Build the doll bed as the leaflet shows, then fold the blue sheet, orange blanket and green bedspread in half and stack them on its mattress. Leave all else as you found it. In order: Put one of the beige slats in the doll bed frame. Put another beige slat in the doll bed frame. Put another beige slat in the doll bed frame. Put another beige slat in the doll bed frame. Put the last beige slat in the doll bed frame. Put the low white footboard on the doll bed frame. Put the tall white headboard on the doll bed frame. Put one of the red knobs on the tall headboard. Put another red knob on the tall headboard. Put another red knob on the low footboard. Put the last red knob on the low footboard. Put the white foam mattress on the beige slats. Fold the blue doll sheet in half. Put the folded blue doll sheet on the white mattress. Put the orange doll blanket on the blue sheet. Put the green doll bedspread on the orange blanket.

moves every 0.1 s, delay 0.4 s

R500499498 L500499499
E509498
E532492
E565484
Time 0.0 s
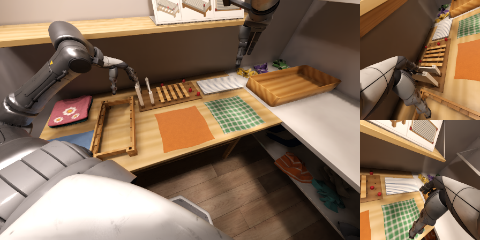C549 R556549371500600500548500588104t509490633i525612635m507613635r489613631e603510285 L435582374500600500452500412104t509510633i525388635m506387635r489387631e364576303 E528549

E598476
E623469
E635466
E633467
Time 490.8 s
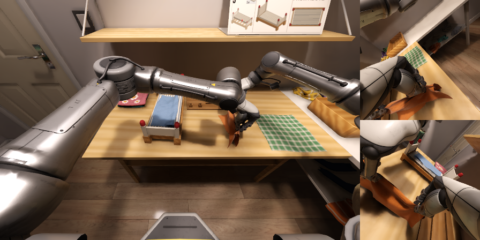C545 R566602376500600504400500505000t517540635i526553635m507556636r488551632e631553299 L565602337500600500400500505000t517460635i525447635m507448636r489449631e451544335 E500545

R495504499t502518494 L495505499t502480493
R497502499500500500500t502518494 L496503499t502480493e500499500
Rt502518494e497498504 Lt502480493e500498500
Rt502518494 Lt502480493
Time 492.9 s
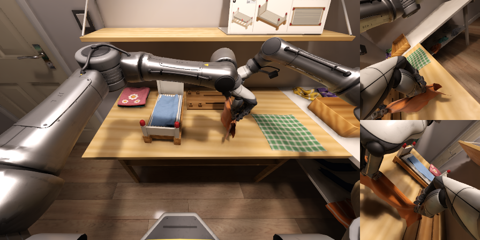C545 R559586381500599514400499505000t517540635i526553635m507556636r488551632e628547302 L557586342500600502400500506000t517460635i525447635m507448636r489449631e445534335 E500545

R475488507505501500500t502518494 L474490508t502480493
R474489507504500500500t502518494e485495514 L473490508501500500500t502480493
R474488508505500500500t502518494 L473489508501501500500t502480493
R475488507505501500500t502518494 L474489508501501501500t502480493
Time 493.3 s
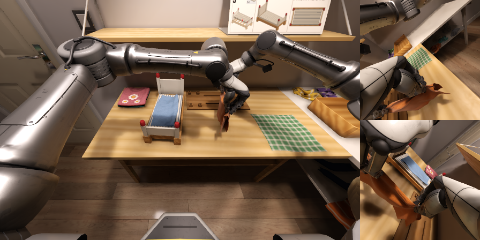C545 R551580385501598520400500507000t517540635i526553635m507556636r488551632e624545306 L548581346500600503400500506000t517460635i525447635m507448636r489449631e436531334 E500545

R476489506505501500500t502518494 L475490507t502480493
R476490506504500500500t502518494 L476491507501500500500t502480493
R477492505503500500500t502518494 L477493506t502480493
R478495504503500500500t502518494 L478496504t502480493
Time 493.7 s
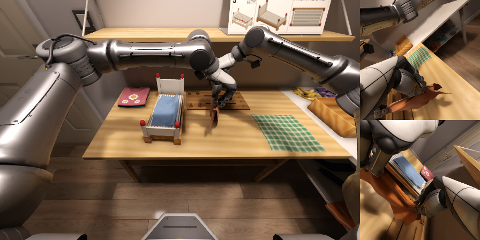C545 R540576389502596526400500507000t517540635i526553635m507556636r488551632e619543311 L537577350500600504400500507000t517460635i525447635m507448636r489449631e426530333 E500545

R480497503t502518494 L480497503t502480493
R481498502502500500500t502518494 L481497502t502480493e486499496
R481498502t502518494 L481498502t502480493
R482498501502500500500t502517494 L482499502t502480493
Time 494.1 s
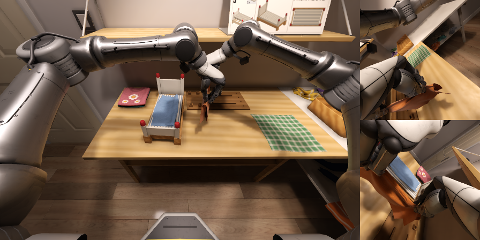C545 R530573392502595531400500508000t517540635i526553635m507556636r488551632e613542316 L527574353500600505400500507000t517460635i525447635m507448636r489449631e418530332 E500545

R482499502t502517494 L482499502t502480493
R482499502t502518494 L481499502t502480493
R481498502501500500500t502518494 L481499502t502480493
R481498501502500500500t502517494e487498507 L482498502t502480493
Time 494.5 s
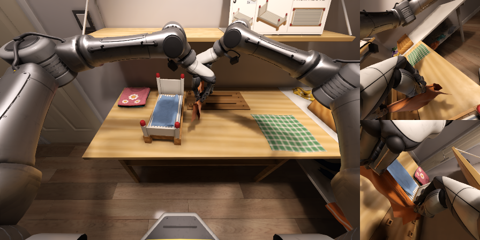C545 R522572394502594533400500508000t517540635i526553635m507556636r488551632e608542319 L519574355500600505400500507000t517460635i525447635m507448636r489449631e411530330 E500545

R482499501t502517494 L483498501t502480493
R484499501502500500500t502517494 L484499501t502480493
R487499501t502517494 L487499501t502480493
R491499500t502517494 L491499501t502480493
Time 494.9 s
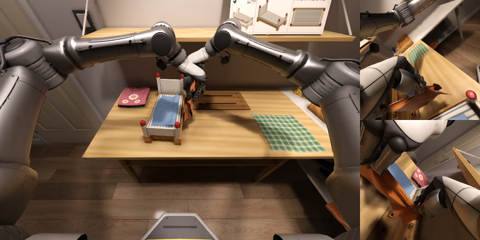C545 R514572395502594534400500508000t517540635i526553635m507556636r488551632e603542322 L511573356500600505400500507000t517460635i525447635m507448636r489449631e405531327 E500545

R496499500t502517494 L495499500t502480493
R499499499t502517494 Lt502480493
Rt502517494 Lt502480493
Rt502517494 Lt502480493
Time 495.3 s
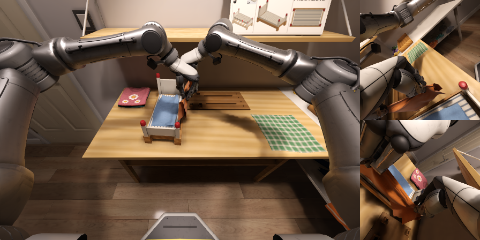C545 R508572396502593536400500508000t517540635i526553635m507556636r488551632e599542325 L505573357500600505400500507000t517460635i525447635m507448636r489449631e400532326 E500545

R500499499t502517494 Lt502480493
Rt502517494 Lt502480493
Rt502517494 Lt502480493
R501499499t502517494 Lt502480493
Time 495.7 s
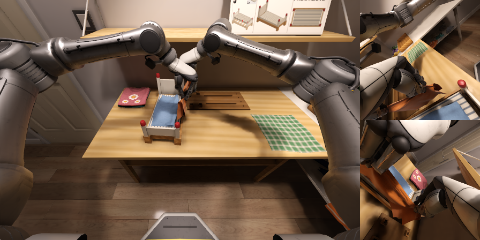C545 R508572396502593536400500508000t517540635i526553635m507556636r488551632e598542325 L505573357500600505400500507000t517460635i525447635m507448636r489449631e400532326 E500545

Rt502517494 Lt502480493
Rt502517494 Lt502480493
Rt502517494 Lt502480493
Rt502517494 Lt502480493
R499499499t502517494 Lt502480493
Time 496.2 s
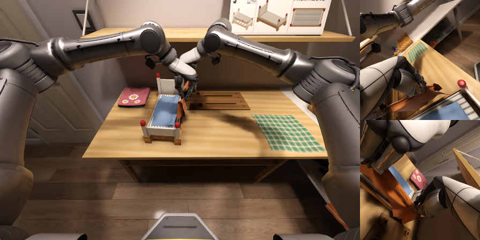C545 R508572397502593536400500508000t517540635i526553635m507556636r488551632e599542325 L505573357500600505400500507000t517460635i525447635m507448636r489449631e400532326 E500545

R497499499t502517494 L501501499t502480493
R494499499t502517494 L502503500t502480493
R492499499t502517494 L503504501t502480493
R490498499t502517494 L503505502t502480493
R490498499t502517494 L503506502t502480493
R490499499t502517494 L503506501t502480493
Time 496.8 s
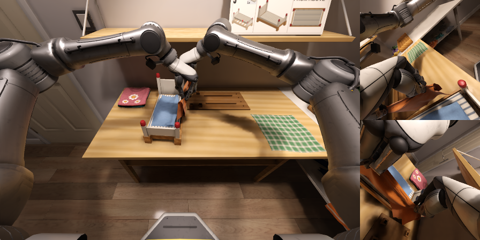C545 R507572397502593536400500508000t517540635i526553635m507556636r488551632e598542325 L505574357500600505400500507000t517460635i525447635m507448636r489449631e400532326 E500545

R489499500t502517494 L503506501t502480493
R490499500t502517494 L502506502t502480493e504502502
R493500499t502517494 L501505501t502480493
R494501499500500500500t502518494 L500505501t502480493
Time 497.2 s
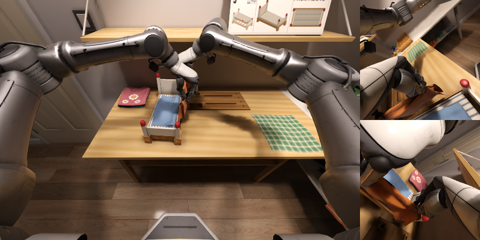C545 R503572397502593536400500508000t517540635i526553635m507556636r488551632e594542327 L507577359500600505400500507000t517460635i525447635m507448636r489449631e402534327 E500545

R494502499t502518494 L500506501t502480493
R495503499499500500500t502517494 L499506501t502480493
R495503499t502517494 L499505501t502480493
R495503499t502517494 L499505501t502480493
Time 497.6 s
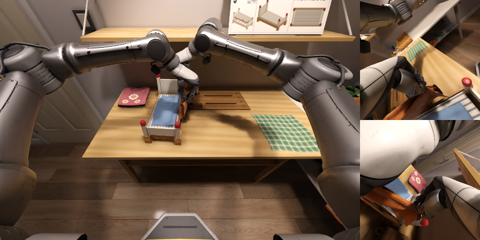C545 R499572397502593536400500508000t517540635i526553635m507556636r488551632e591542328 L507579360500600505400500507000t517460635i525447635m507448636r489449631e402534327 E500545

R495503499t502517494 L499505500t502480493
R496502499t502518494 L499504500t502480493
R497501499t502518494 L500503500t502480493
R498501499t502517494 L500502500t502480493
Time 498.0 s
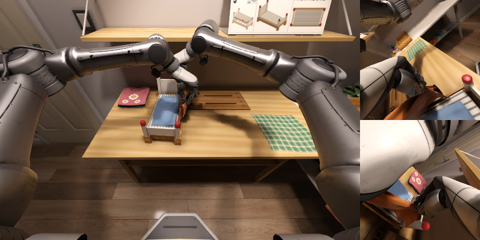C545 R497574397503594535400500508000t517540635i526553635m507556636r488551632e589542329 L507582361500600505400500507000t517460635i525447635m507448636r489449631e402536327 E500545

Rt502517494 Lt502480493
R500499499499500500500t502517494 Lt502480493
Rt502518494 Lt502480493
Rt502518494 Lt502480493
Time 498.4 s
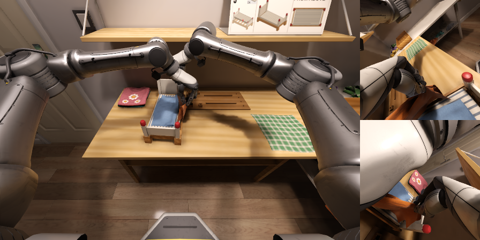C545 R495575397503594535400500508000t517540635i526553635m507556636r488551632e588543329 L507584361500600505400500507000t517460635i525447635m507448636r489449631e402537327 E500545

Rt502517494 Lt502480493
Rt502517494 Lt502480493
Rt502517494 Lt502480493
Rt502518494 L499500499t502480493
R499500499t502518494 L498500498t502480493
R498501499t502517494 L497501498t502480493
R497502498t502517494 L496501498t502480493
R497503498t502517494 L495502498500501500500t502480493
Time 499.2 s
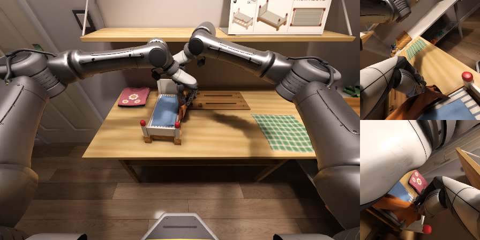C545 R495575397503594534400500508000t517540635i526553635m507556636r488551632e588543329 L507584361500600505400500507000t517460635i525447635m507448636r489449631e402537327 E500545

R497503498499500500500t502518494 L494502497t502480493
R497503499t502518494 L494502497t502480493
R496503499t502517494 L493502497t502480493
R497504498t502517494e495500502 L493502497t502480493
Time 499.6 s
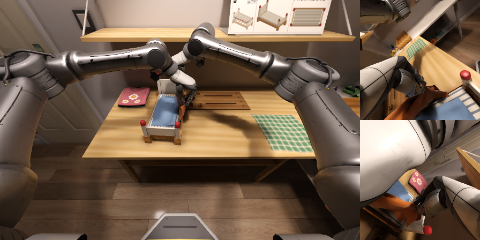C545 R494576397503594534400500508000t517540635i526553635m507556636r488551632e587544329 L505585361500600505400500507000t517460635i525447635m507448636r489449631e401538327 E500545

R498505498t502517494 L494502497t502480493
R499504499499500499500t502518494 L494502497500500499500t502480493
R499505499t502518494 L493502498t502480493
R498506499t502517494 L493503498500500499500t502480493
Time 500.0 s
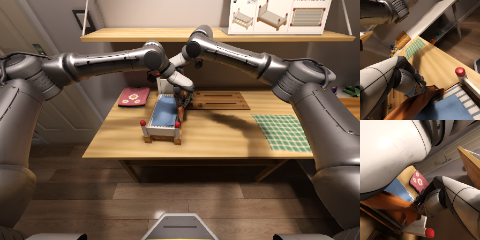C545 R493578397503594533400500508000t517540635i526553635m507556636r488551632e586544330 L502586360500600505400500508000t517460635i525447635m507448636r489449631e398539326 E500545

R499506499500500499500t502517494 L494503497500500499500t502480493
R499505499t502517494 L494502497t502480493e494501497
R499504498499500499500t502518494 L493502497500500499500t502480493e493500496
R499504498t502518494 L494502497t502480493
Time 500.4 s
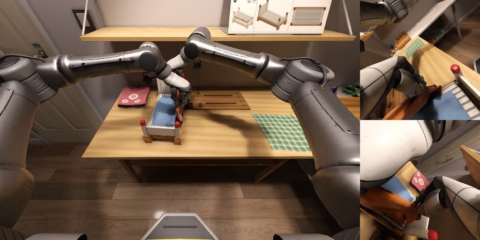C545 R492580397503595532400501508000t517540635i526553635m507556636r488551632e585544330 L499587360502600505400501508000t517460635i525447635m507448636r489449631e395540324 E500545

R499503499500500499500t502517494 L496501498t502480493
R499502499t502517494 L498500499t502480493
Rt502517494 Lt502480493
Rt502518494 Lt502480493
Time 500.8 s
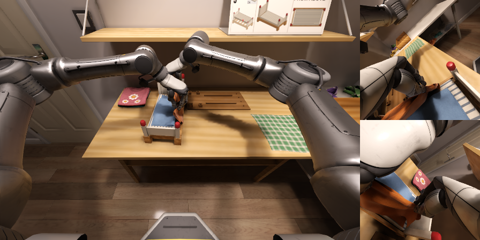C545 R492583397505595531400503508000t517540635i526553635m507556636r488551632e584545331 L497589359503600505400503508000t517460635i525447635m507448636r489449631e391540322 E500545

Rt502518494 Lt502480493
Rt502517494 Lt502480493
Rt502517494 Lt502480493
Rt502517494 Lt502480493
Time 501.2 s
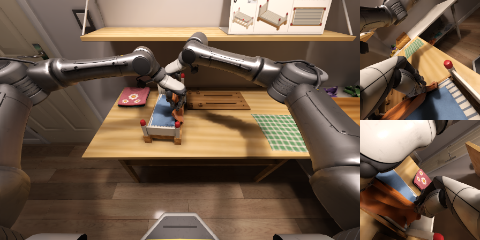C545 R491584397506595531400503508000t517540635i526553635m507556636r488551632e584545331 L496589359503600505400503508000t517460635i525447635m507448636r489449631e391540322 E500545

Rt502518494 Lt502480493
Rt502518494 L501499499t502480493
Rt502517494 L501499499500500499500t502480493
Rt502517494 Lt502480493
Rt502517494 Lt502480493
Rt502518494 Lt502480493
R500500499t502518494 L499500498t502480493
R500501499500500499500t502517494 L496500498500500499500t502480493
R500503498500500498500t502517494 L494501498500500498500t502480493
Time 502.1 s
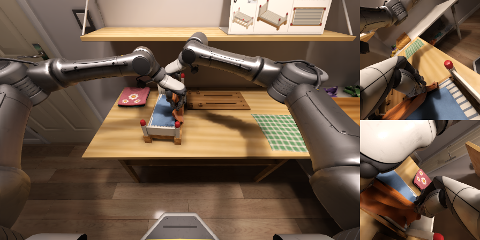C545 R491584397506595531400503508000t517540635i526553635m507556636r488551632e584545331 L496589359504600505400504508000t517460635i525447635m507448636r489449631e391541322 E500545

R499504498500500497500t502517494 L492502498500500498500t502480493
R499505498500500497500t502517494 L491503498500500498500t502480493
R499505498500500497500t502517494 L490503498500500497500t502480493
R499505498500500497500t502517494 L490503497500500497500t502480493
R497504499500500497500t502517494 L490503498499500496500t502480493
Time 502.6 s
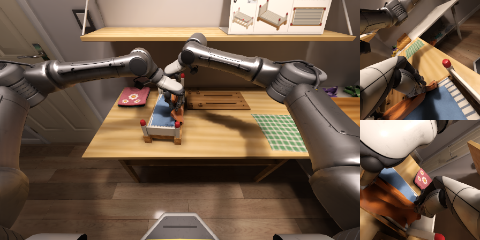C545 R491586397508595530400506508000t517540635i526553635m507556636r488551632e583545331 L493590358506600505400506508000t517460635i525447635m507448636r489449631e388542320 E500545

R496505499499501496500t502517494 L490503499499500496500t502480493
R494505499499501495500t502517494 L491503499500500495500t502480493
R493505499499500494500t502517494 L491503500500500495500t502480493
R493505499499500494500t502517494 L490503500499500494500t502480493
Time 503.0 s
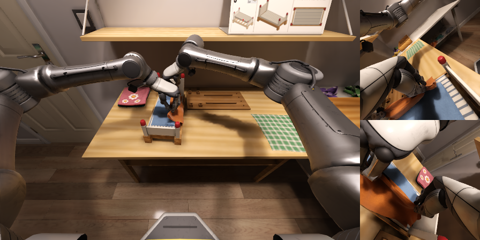C545 R490588397513594530401511508000t517540635i526553635m507556636r488551632e580545332 L489592358511599504401511508000t517460635i525447635m507448636r489449631e383545317 E500545

R493505499500500494500t502517494 L490503499499500494500t502480493
R493505499500500494500t502517494 L490503499500500494500t502480493
R493504500499500495500t502517494 L491503499500500494500t502480493
R493505500499500495500t502517494 L491503500499500495500t502480493
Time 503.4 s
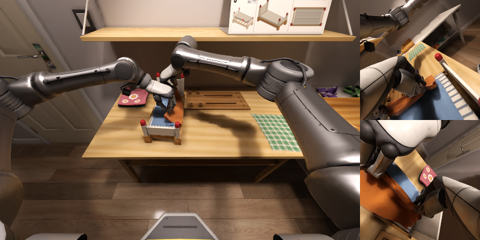C545 R488591397521594528402519508000t517540635i526553635m507556636r488551632e574544333 L485593358519598504402519508000t517460635i525447635m507448636r489449631e378549313 E500545

R493506499500500494500t502517494 L491503500499500495500t502480493
R494505499500500494500t502517494 L492504500500500494500t502480493
R493504499500500495500t502517494 L492504499500500494500t502480493e494509493
R494504499500500494500t502517494 L492504499499500495500t502480493
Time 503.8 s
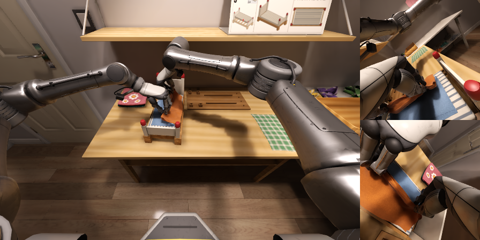C545 R485594397529592527404528508000t517540635i526553635m507556636r488551632e566543334 L481595358528596503404528508000t517460635i525447635m507448636r489449631e373553309 E500545

R494505499500500494500t502517494 L492503500499500495500t502480493
R493505499500500495500t502517494 L492504500500500494500t502480493
R494504500500500495500t502517494 L492504500500500494500t502480493
R494504499500500495500t502517494 L492503500500500495500t502480493
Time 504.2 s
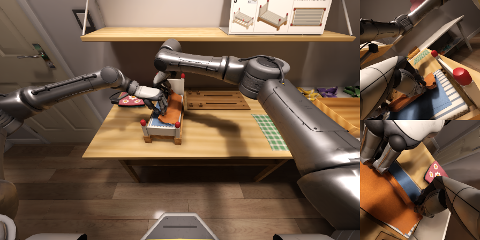C545 R482596397537589526407536508000t517540635i526553635m507556636r488551632e558543335 L477597358536593502407536507000t517460635i525447635m507448636r489449631e370557305 E500545

R495503499500500495500t502517494 L494502499500500496500t502480493
R497502499t502517494 L496502499499500497500t502480493
R499501499500500499500t502517494 Lt502480493
Rt502517494 Lt502480493
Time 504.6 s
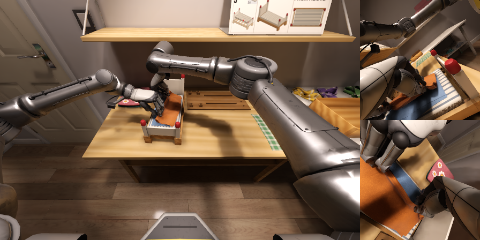C545 R479599398544586526410544507000t517540635i526553635m507556636r488551632e550543334 L473599359544590502411544507000t517460635i525447635m507448636r489449631e367563302 E500545

Rt502517494 Lt502480493
Rt502517494 Lt502480493
Rt502517494 Lt502480493
Rt502517494 Lt502480493
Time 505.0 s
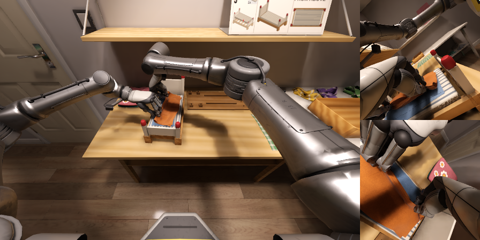C545 R478600398547585525412547507000t517540635i526553635m507556636r488551632e547543334 L472599359547588501412547507000t517460635i525447635m507448636r489449631e367565301 E500545

Rt502517494 Lt502480493
R502499498t502517494 Lt502480493
Rt502517494 Lt502480493
Rt502517494 Lt502480493
Rt502517494 Lt502480493
Rt502517494 Lt502480493
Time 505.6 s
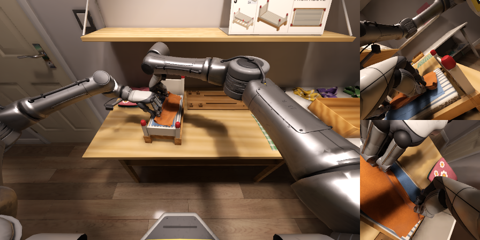C545 R478600398547585526412547507000t517540635i526553635m507556636r488551632e548543334 L472599359547588501412547507000t517460635i525447635m507448636r489449631e367564301 E500545

R501499499t502515495i497492497m500496498r500502500 Lt502482494i499508497m499504498r500498500
Rt500505497i499502500m500504499r500509501 Lt500493497i500498500m499495499r500491501
Rt499493499i500515501m500514499r500517501 Lt499506499i501484502m499486501r500485501
Rt498487500i501519500m500517500r500520500 L500499499501500501500t498512499i501481500m500482500r500483500
R500498499500500501500t498485501i500519500m500514500 Lt498515500i500480501m500484500
Rt499492500i499509499r500508499 L500499499500500501500t499509500i499491499m500490499r500491499
R500499499500500501500m500502500 Lm500496500
